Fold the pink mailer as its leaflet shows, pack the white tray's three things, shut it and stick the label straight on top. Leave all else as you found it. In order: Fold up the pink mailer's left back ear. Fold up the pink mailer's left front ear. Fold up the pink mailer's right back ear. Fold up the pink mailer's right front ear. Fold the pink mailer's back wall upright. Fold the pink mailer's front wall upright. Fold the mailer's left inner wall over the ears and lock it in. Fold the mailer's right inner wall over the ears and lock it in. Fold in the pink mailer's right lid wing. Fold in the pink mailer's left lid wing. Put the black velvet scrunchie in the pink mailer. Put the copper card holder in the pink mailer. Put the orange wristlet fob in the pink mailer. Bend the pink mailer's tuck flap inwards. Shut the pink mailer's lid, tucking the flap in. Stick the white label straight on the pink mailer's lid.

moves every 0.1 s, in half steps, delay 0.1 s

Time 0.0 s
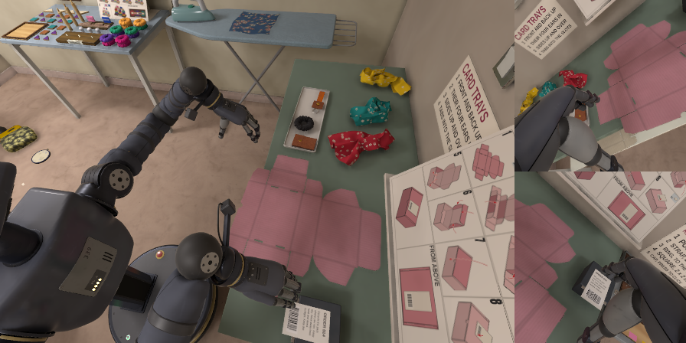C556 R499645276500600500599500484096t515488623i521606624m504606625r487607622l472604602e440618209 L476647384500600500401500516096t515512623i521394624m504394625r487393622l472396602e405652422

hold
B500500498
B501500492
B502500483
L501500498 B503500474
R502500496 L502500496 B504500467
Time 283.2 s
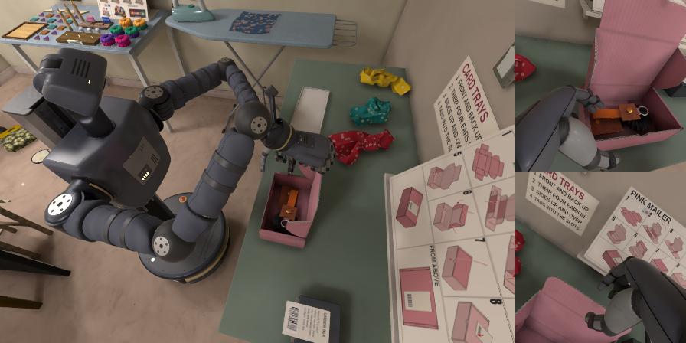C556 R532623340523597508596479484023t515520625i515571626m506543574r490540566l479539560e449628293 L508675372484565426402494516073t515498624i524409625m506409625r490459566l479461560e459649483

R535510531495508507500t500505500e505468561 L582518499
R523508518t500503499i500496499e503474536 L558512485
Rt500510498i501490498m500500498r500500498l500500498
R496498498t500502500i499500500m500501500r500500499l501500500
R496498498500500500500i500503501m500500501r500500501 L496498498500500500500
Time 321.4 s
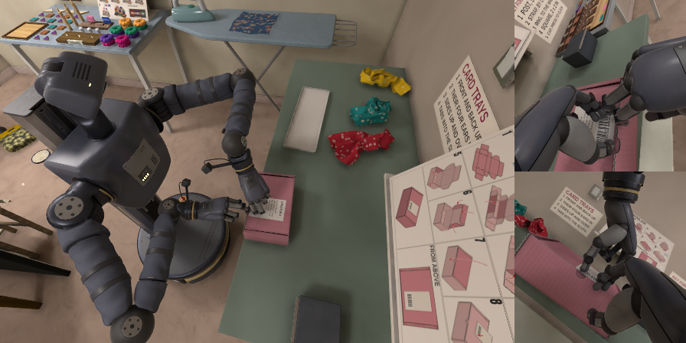C556 R476685335567575501575433501031t515525624i523568625m507574626r490540566l479539560e419666253 L489680340509600503459501591036t515479624i524428626m506428625r490460566l479461560e481635441

R502484490499502539500i500502501 L508496501
R498476480499498539500 L510478506
R495470476500498537500i502512503 L515460521i500501500
R496468479500498530500i502517504m499486491 L523454548
R499472482500498526500i503519505m499489493 L531456571i499502500
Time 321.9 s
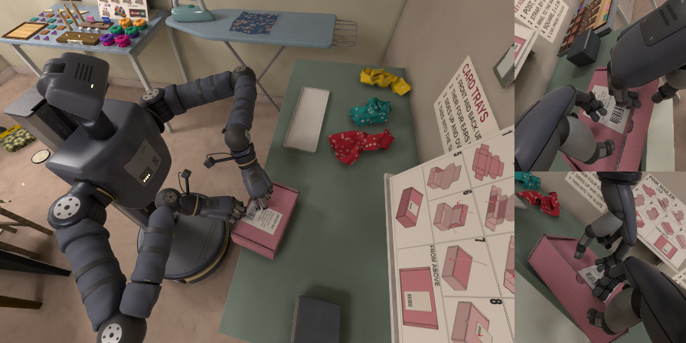C556 R474679331539592501592461502017t515525624i523562624m506552621r490540566l479539560e420652251 L492674343509600505459499591037t515479624i524426626m506428625r490460566l479461560e480633442

R501478483499500523500i500503500m501513505 L536460582e476484570
R499482487499500519500i500497499m501520508 L532466569e478490560
Ri499495499m501518507 L515482537e488496530
R500500496 Le498500506
Rm500504501 L501502498
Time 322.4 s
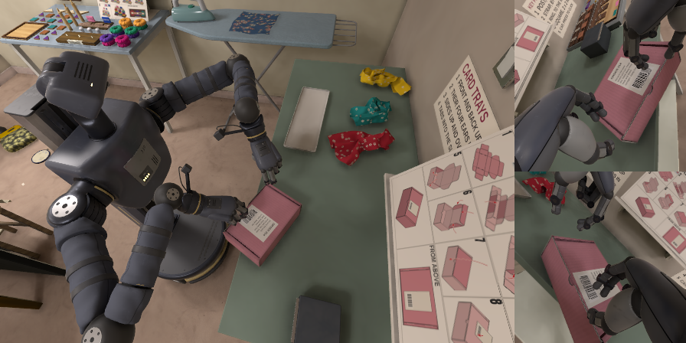C556 R473674328524597500597476503028t515525624i524569625m506566624r490540566l479539560e417645249 L498666359509600504459500591036t515479624i523428626m506428625r490460566l479461560e475631457

hold
hold
hold
R499502502 L500502500
R497502501
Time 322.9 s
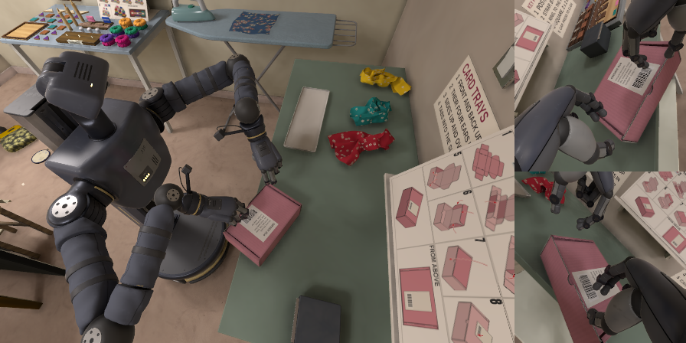C556 R474675328524597500597476503029t515525624i524568625m506568625r490540566l479539560e417645248 L498666359509600505459499591036t515479624i523428626m506428625r490460566l479461560e475631457

hold
hold
R502500501501504498500t500498500i500503500m500503500 L497498518499496502500t500502500i500498500m500498500
R503500499500508496500t500495500i500505500m500505500 L495496534497492503500t500504500i500496500m500496500
R503500499500508496500i500505500 L495494543497490503500t500505500i500495500m500495500
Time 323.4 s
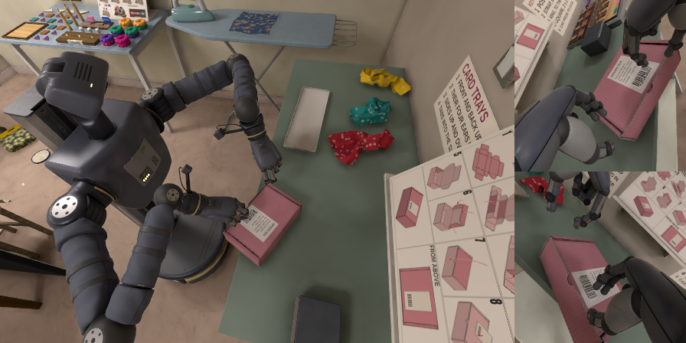C556 R474675327525597500597475501031t515524624i524570625m506570625r490540566l479539560e418645249 L498665361508600504458499591038t515480624i523427626m506426625r490460566l479461560e474631459

R503500499500508496500t500496500i500504500m500504500 L495494543496490505500t500503500i500497500m500497500
R503502497500508496500t500496500i500504500m500504500 L494494541496492505500t500505500i500495500m500495500
R503502497500508496500t500496500i500504500m500504500 L494496541496492505500t500503500i500497500m500497500
R503502497500508496500t501495500i500504500m500505500 L496494542496490505500t500506500i500495500m500495500
R503500499499508493500i500504500 L496494542496490505500t500503500m500497500
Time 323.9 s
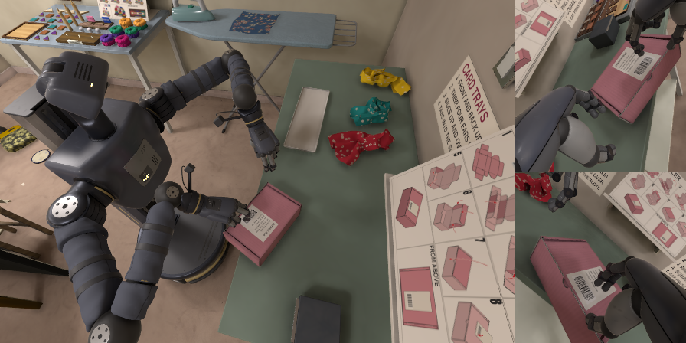C556 R475675327529596498595470494045t514517624i524577625m506577625r490540566l479539560e420645250 L496664373504600500450502586051t514486624i523420626m506420625r490460566l479461560e469633470

R503500499499508493500t500495500i500505500m500504500 L494494541496490505500t501506500i500494500m500495500
R503500497500508496500m500503500 L496494542497490503500t501503500i500497500m500497500
R503500497500508496500t500495500i500505500m500505500 L496494542497490503500t500506500i500495500m500494500
R505500498500508496500i500503500 L494494541496492505500t500504500m500496500
R505502498500508496500t500495500i500505500m500505500e507496503 L494494541496492505500t500506500i500494500m500494500
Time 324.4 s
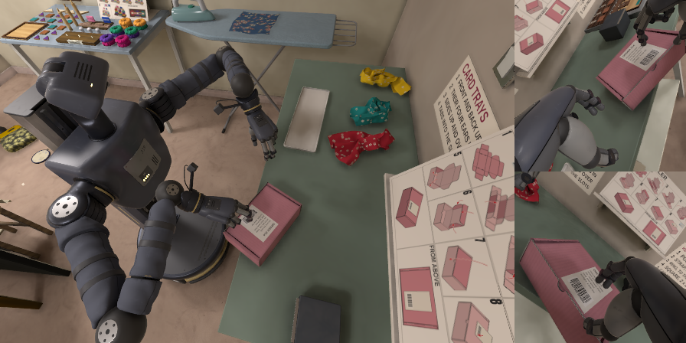C556 R476675326534594495593465487058t515510624i524584625m506583625r490540566l479539560e422646252 L495662384501600496441503581065t515493625i523413626m506413625r490460566l479461560e461635480

R503506499498506495500i500503500 L496494542496490505500
R503512499499504493500t500495500i500505500m500505500 L496492542496490505500t500505500i500495500m500495500
R503520499500502496500i500503500m500503500 L495494539497492503500e466498529
R503522497500500496500t500495500i500505500m500505500 L496498524499496502500e481498516
R505522498498500495500i500503500m500503500 L499498508499498502500e493500506
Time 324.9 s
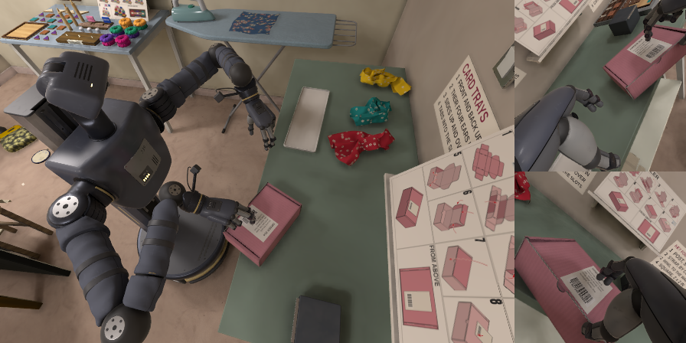C556 R477678326538592493590461483070t515504624i524590626m506589625r490540566l479539560e423648253 L493660395497600493435504576079t515500625i523406626m506406625r490460566l479461560e452636489

R509520493500500496500t500496501i500504500m500504501
R515516491499500497500m500503500 L501500498
R519508486t500498500
R524502484501500498500
R525500482
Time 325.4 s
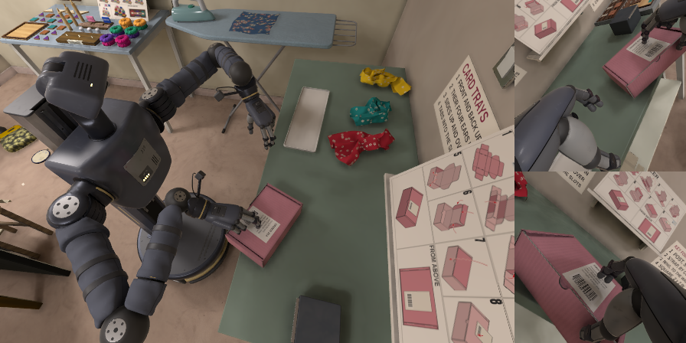C556 R481682323541591492589458484080t515499624i524594626m506594625r490540566l479539560e422651252 L493660395497600492435504576079t515500625i523406626m506406625r490460566l479461560e452636489

R525498482
R527498483
R527500483
R526500485
R527500487e497494497
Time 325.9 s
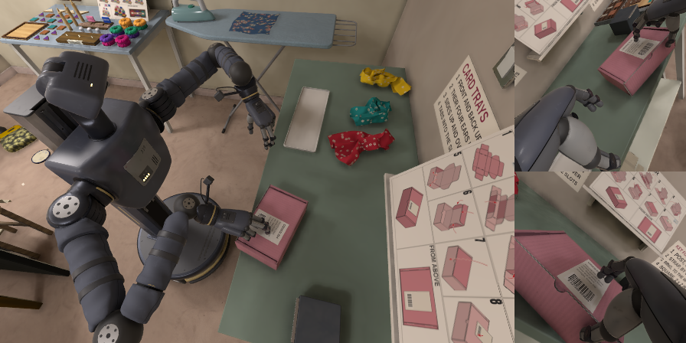C556 R488682318541591492589458483081t515498624i524594626m506595625r490540566l479539560e419651250 L493660395497600492435504576079t515500625i523406626m506406625r490460566l479461560e452636489

R529500488t500501500e499492497
R529498488
R528500490
R526500489
R516500493
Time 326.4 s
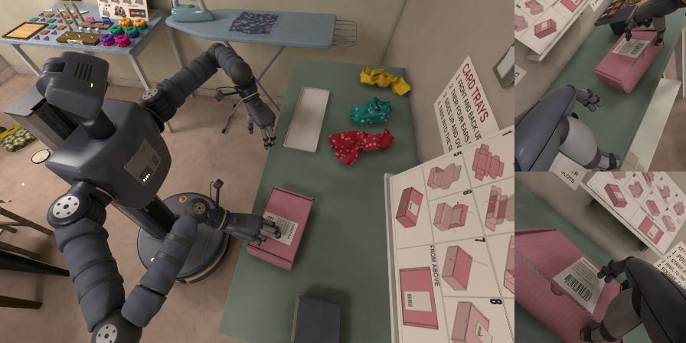C556 R496682315541591492589458483081t515499624i524594626m506595625r490540566l479539560e418650250 L493660395497600492435504576079t515500625i523406626m506406625r490460566l479461560e452636489

hold
hold
R485480500
R470458499
R465438486500496504500
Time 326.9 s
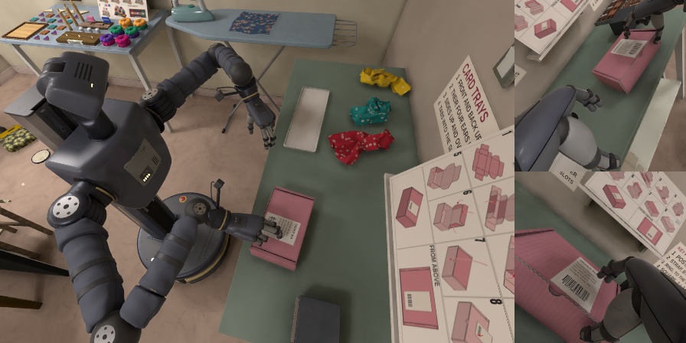C556 R495679315542591493589458483080t515499624i524594626m506595625r490540566l479539560e418649249 L493660395497600492435504576079t515500625i523406626m506406625r490460566l479461560e452636489

R465432469501490509500e452454470 Le501500498
R461448454502484516500
R457466448504480521500
R456474445504478523500
R457476446504476523500
